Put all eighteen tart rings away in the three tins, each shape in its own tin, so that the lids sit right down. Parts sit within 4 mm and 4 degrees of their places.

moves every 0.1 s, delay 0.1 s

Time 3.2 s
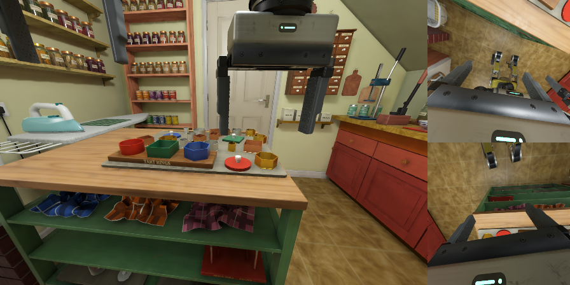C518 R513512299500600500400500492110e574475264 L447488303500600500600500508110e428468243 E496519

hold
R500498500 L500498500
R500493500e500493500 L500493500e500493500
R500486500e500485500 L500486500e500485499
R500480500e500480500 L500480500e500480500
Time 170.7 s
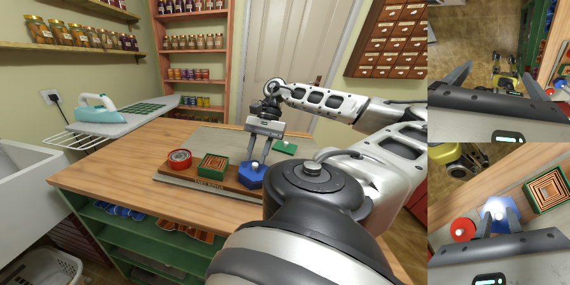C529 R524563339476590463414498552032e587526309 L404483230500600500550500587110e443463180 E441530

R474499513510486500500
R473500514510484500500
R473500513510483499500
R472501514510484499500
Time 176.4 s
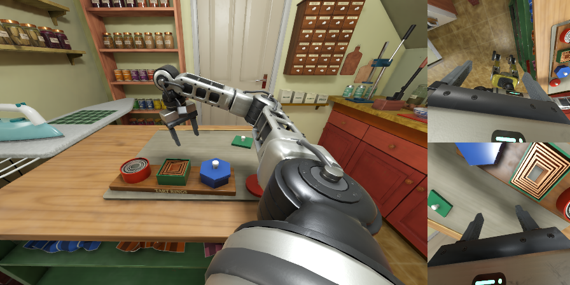C529 R469562366516598513424521439070e526529350 L404483230500600499550501587110e444463179 E441530

R499500499500500500500 B500500468
B500500485
R498500499 L499500498
hold
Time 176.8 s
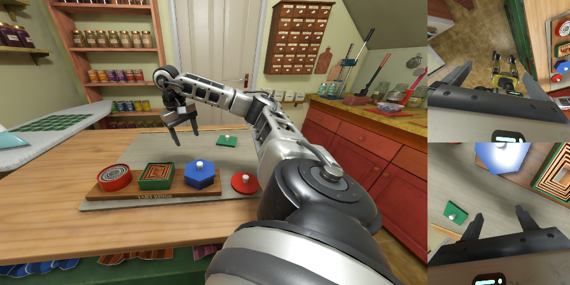C529 R469562366516598513423521439070e529529349 L404483230500600499550501587110e443463180 E441530

hold
hold
R513502514500506502468
R524503527500512504500
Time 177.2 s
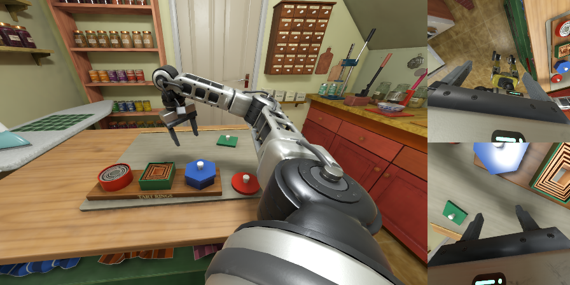C529 R469562367516598513423521440070e528529350 L404483230500600500550500587110e443463180 E441530

R526504529500512505500
R521504524500510504500
R518504521500509503500
R517504521500509502500
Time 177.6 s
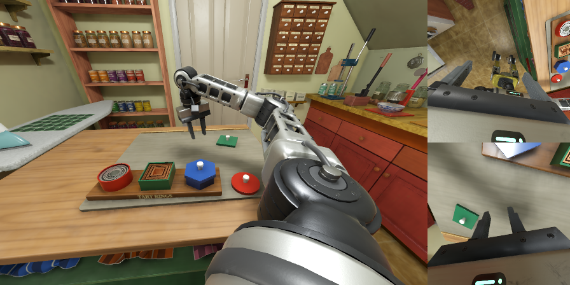C529 R479564378512599510412515454038e537531348 L404483230500600500550500587110e443463180 E441530

R519505521500509502500
R519505521500509503500
R519505521500509503500
R518506520500509503500
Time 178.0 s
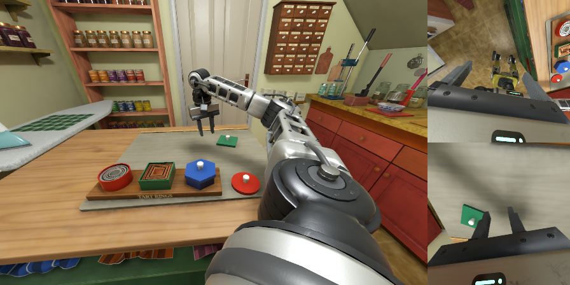C529 R487566388509599508406511466038e541532347 L404483230500600500550500587110e443463180 E441530

R518507520500509503500
R518508520499509502500
R517508520499509502500
R517508520499509502500
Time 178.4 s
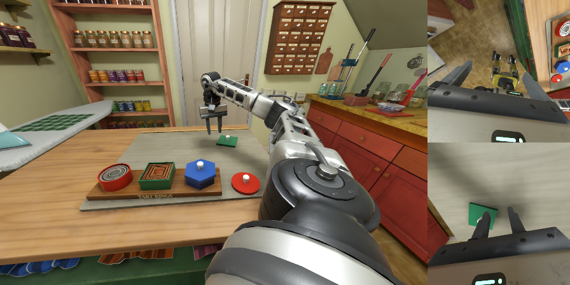C529 R495569397506600506402507480038e543532347 L404483230500600500550500587110e443463180 E441530

R518508521500509503500
R518509520500509503500
R518509520499509502500
R517509520499509502500
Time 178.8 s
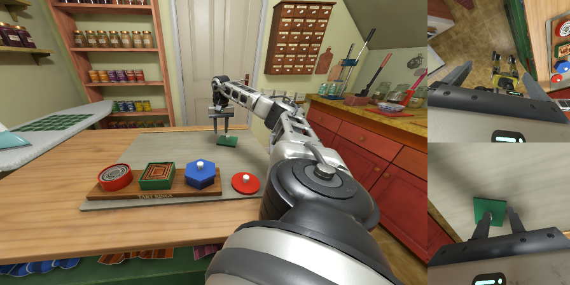C529 R503573406503600504400503493038e543533347 L404483230500600500550500587110e443463180 E441530

R518511522499510502500
R519511521499510502500
R512507513500506501500
R505503505500502500500
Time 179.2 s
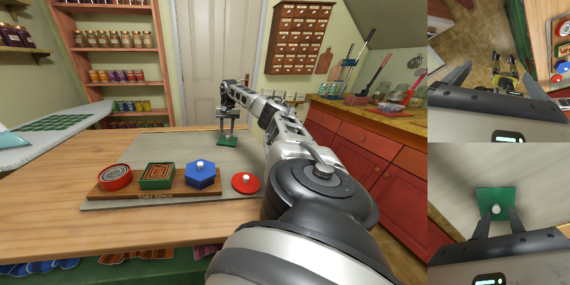C529 R510577414500600502400500507038e539533348 L404483230500600500550500587110e443463180 E441530

hold
hold
R502504500
R504510500
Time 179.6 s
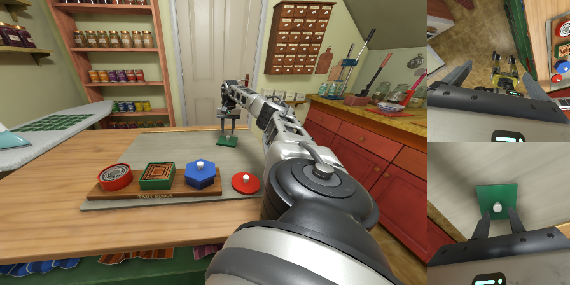C529 R511578415500600502400500508038e538533348 L404483230500600500550500587110e443463180 E441530

R503517501
R501521500
R500518500
R500511500
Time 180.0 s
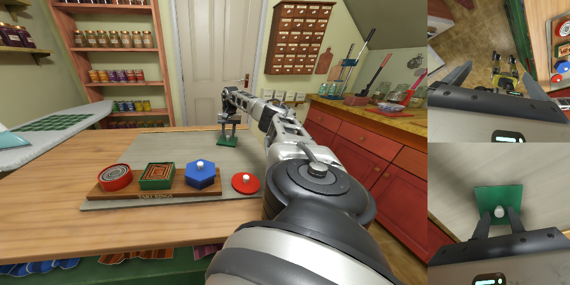C529 R512585415500600502400500508038e539535348 L404483230500600500550500587110e443463180 E441530

R500505500
hold
hold
R500500500501500500478
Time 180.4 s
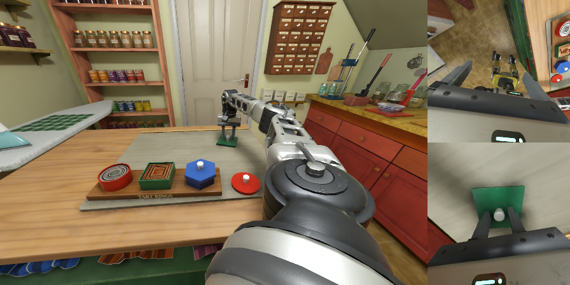C529 R512587415500600502400500508038e539535348 L404483230500600500550500587110e443463180 E441530

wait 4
R500500500500500500495
hold
hold
R500476500
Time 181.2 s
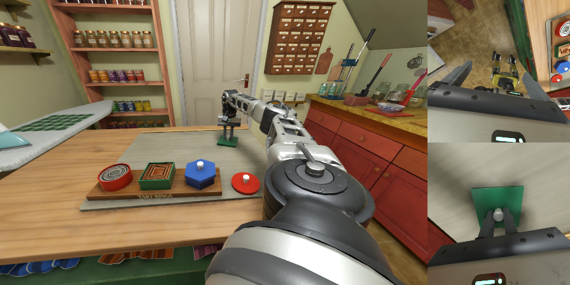C529 R512587415500600503400500508020e540535348 L404483230500600500550500587110e443463180 E441530

R499456498
R490463488500499501500
R480482477500497500500
R472491468499496500500
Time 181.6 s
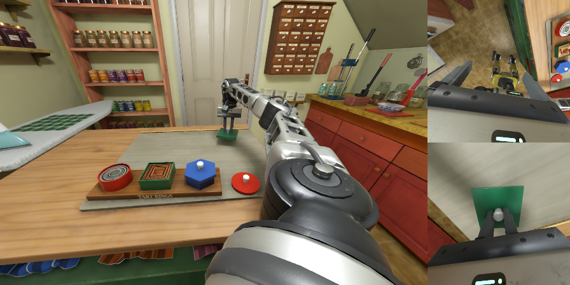C529 R510575413500600503400499507020e540533348 L404483230500600500550500587110e443463180 E441530

R467491461499495500500
R464491457499494500500
R463491456499494500500
R463492457500495500500
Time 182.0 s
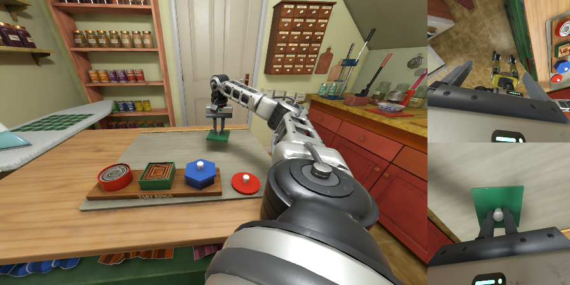C529 R495570395500600503400500499020e546533346 L404483230500600500550500587110e443463180 E441530

R463494457499495501500e494497501
R462494457499494501500e490497502
R462495457499494500500e484496504
R463496457500494500500
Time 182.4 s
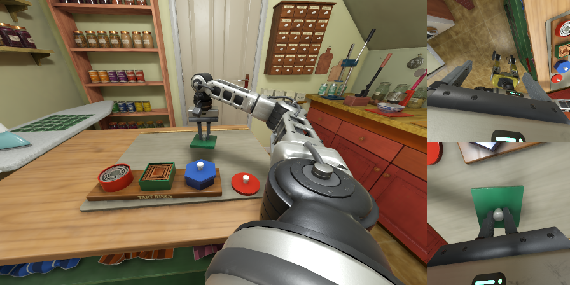C529 R481568378499600502400500492020e544533347 L404484230500600499550501587110e443463180 E441530

R462496457500494500500
R463497457499494500500
R463498458499495500500
R463499458500495501500
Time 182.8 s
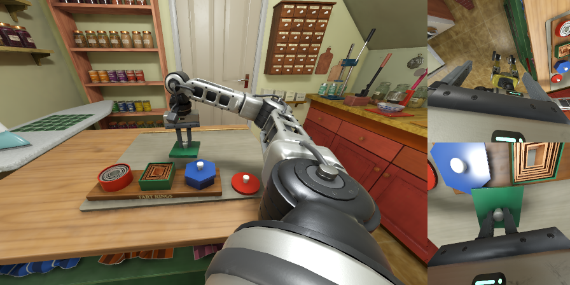C529 R465566360500600502401500483020e534532349 L404483230500600500550500587110e443463180 E441530

R465500459500495501500
R473500468499496500500e473496501
R482501479499497500500
R491506490
